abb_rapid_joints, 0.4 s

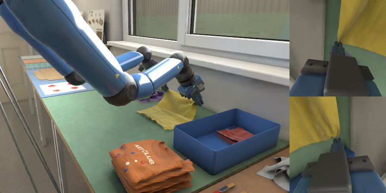R joints -19 36 66 -12 -69 -69, 736 -29 874, 58 0 -82, 82 0 58, 2. L joints 0 30 76 0 -71 -90, 737 215 875, 57 0 -82, -82 0 -57, 2. Torso joints 638. Base. Camera 41 -688 1209, 51 80 -32, 84 -54 0
T_ROB_R: MoveAbsJ [-19.5,35.6,66.1,-12.0,-68.6,-69.4], vmax, fine, tool0;
T_ROB_R: g_MoveTo 1.9;
T_ROB_L: MoveAbsJ [-0.1,29.9,76.1,-0.1,-71.0,-89.7], vmax, fine, tool0;
T_ROB_L: g_MoveTo 2.4;
Set_torso [637.8];
Set_base [0.0,0.0,0.0];

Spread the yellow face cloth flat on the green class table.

T_ROB_R: MoveAbsJ [-18.7,40.6,51.8,-12.5,-59.3,-68.1], vmax, fine, tool0;
T_ROB_R: g_MoveTo 0.8;
T_ROB_L: MoveAbsJ [-0.1,33.8,64.1,-0.1,-62.6,-89.7], vmax, fine, tool0;
T_ROB_L: g_MoveTo 1.5;
Set_base [-0.1,0.0,0.0];
